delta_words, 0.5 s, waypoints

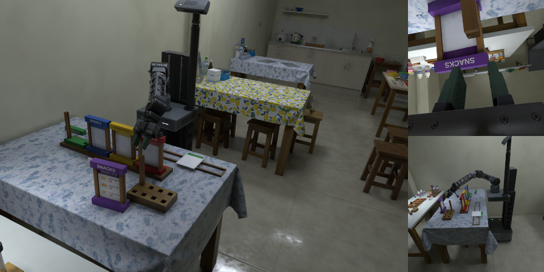R -233 588 1123, -29 72 -63, 91 0 -41, 34. Base. Camera 839, 3 42 91, 100 -8 0

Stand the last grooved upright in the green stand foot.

R right 7 down 49 away 3 tipnear 1 ccw 1 B500500500
